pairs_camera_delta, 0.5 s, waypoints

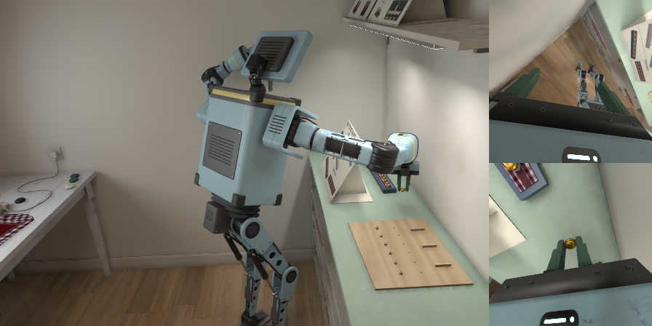R 684 108 1675, 10 92 37, 95 3 -31, 21. L 102 -408 2102, 10 92 38, 60 25 -76, 110. Base. Camera 1670, -10 -92 -37

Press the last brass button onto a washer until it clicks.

R: position x=+9 y=+2 z=-8 rotation rx=+0.6 ry=+4.5 rz=+1.9 grip=-21 | L: position x=+0 y=+0 z=+0 | base forward=+0 left=+0 turn_left=+0.0
